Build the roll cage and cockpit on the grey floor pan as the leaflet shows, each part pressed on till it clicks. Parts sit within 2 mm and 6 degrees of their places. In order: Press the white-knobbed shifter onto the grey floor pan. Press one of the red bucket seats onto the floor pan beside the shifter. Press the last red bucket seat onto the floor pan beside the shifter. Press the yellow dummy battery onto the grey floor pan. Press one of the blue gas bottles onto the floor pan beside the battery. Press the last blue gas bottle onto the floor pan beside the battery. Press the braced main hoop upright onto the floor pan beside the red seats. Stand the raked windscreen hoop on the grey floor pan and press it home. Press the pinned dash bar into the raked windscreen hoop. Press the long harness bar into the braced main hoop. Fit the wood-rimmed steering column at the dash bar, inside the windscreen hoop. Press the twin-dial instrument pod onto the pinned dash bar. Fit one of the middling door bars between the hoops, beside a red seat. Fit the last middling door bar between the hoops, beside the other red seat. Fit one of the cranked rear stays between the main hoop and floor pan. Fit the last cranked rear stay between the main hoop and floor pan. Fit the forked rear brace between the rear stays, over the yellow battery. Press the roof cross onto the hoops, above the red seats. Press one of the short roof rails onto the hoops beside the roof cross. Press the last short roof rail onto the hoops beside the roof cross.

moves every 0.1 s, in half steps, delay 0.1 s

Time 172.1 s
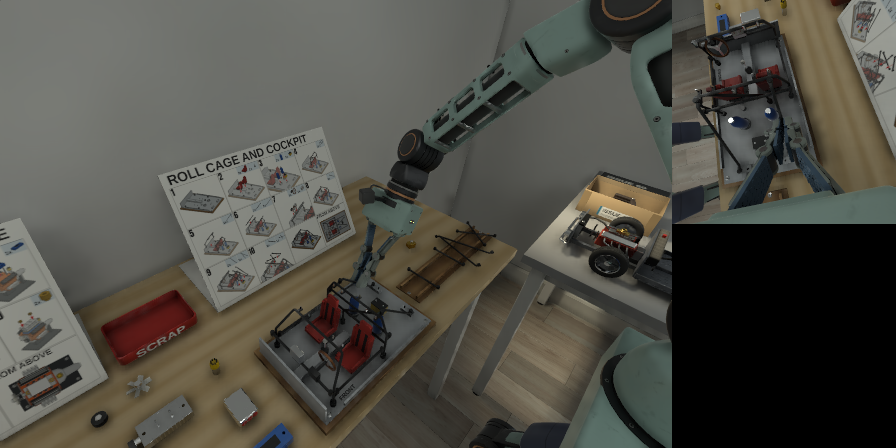C536 R519629383464587466430499571012e590504367

R500504500
hold
hold
R506484505
R514468511501504498500
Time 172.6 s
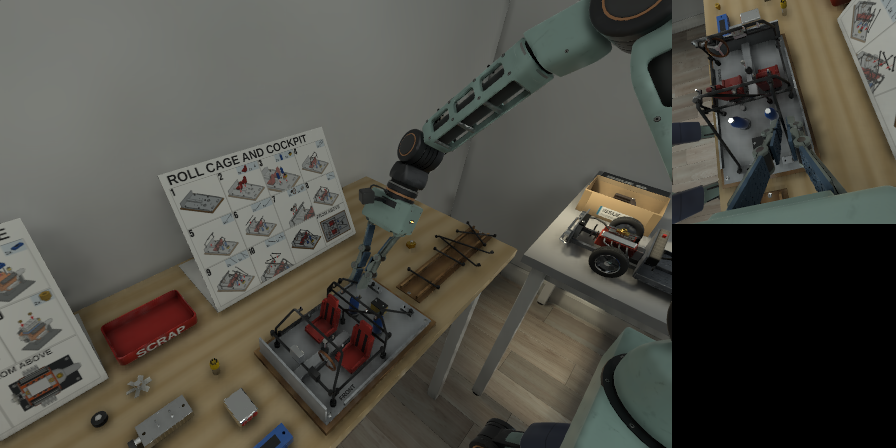C536 R519628383464587466430499571011e590504367

R528458519504516495500
R540458524507526491500
R552470531510532487500
R556486536508534486540
R557496537506534487540
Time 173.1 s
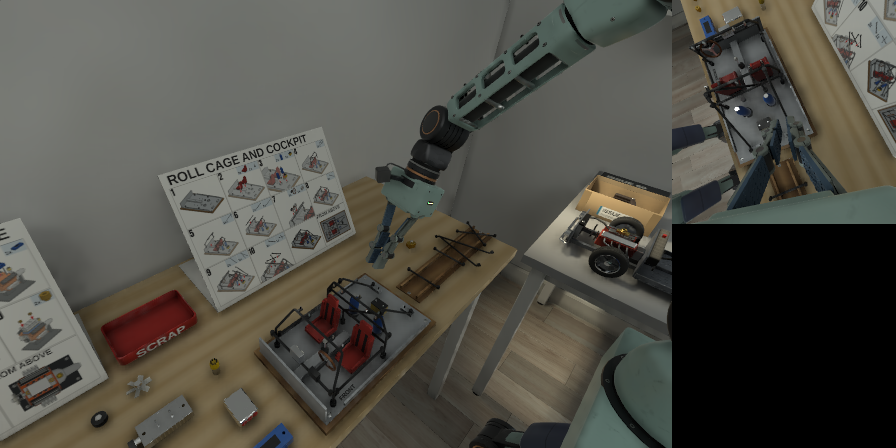C536 R529620389465591479445499584011e593495358

R557498537506534487540
R557500537507534485540
R554500538507532485500
R553500536504532485500
R553498536502534484500
